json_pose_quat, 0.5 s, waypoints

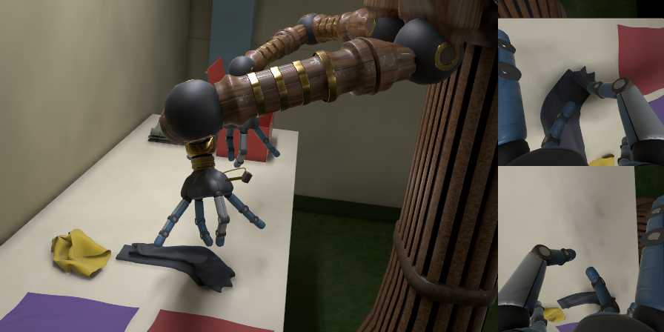R 480 -289 179, 0 1 -100, -44 90 1, 35, tips 0 -27 179, 143 0 160, 0 27 179, -143 0 161. L 477 97 97, -27 36 -89, -53 72 45, 40, tips 0 29 179, 143 0 160, 0 -30 179, -146 0 157. Base. Camera 330 1268 739, 6 -94 -35, -99 -10 9
{"right": {"position": [0.480, -0.289, 0.179], "rotation": [0.001, -0.224, 0.975, 0.003], "gripper": 0.035, "thumb": [0.000, -0.027, 0.179], "index": [0.143, 0.000, 0.160], "middle": [0.000, 0.027, 0.179], "ring": [-0.143, 0.000, 0.161]}, "left": {"position": [0.477, 0.097, 0.097], "rotation": [0.071, 0.305, -0.924, -0.221], "gripper": 0.040, "thumb": [0.000, 0.029, 0.179], "index": [0.143, 0.000, 0.160], "middle": [0.000, -0.030, 0.179], "ring": [-0.146, 0.000, 0.157]}, "base": [0.000, 0.000, 0.000]}

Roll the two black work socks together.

{"right": {"position": [0.481, -0.289, 0.179], "index": [0.147, 0.000, 0.157], "ring": [-0.146, 0.000, 0.157]}, "left": {"position": [0.459, 0.122, 0.098], "rotation": [0.027, 0.337, -0.938, -0.079], "gripper": 0.039, "index": [0.147, 0.000, 0.157]}}
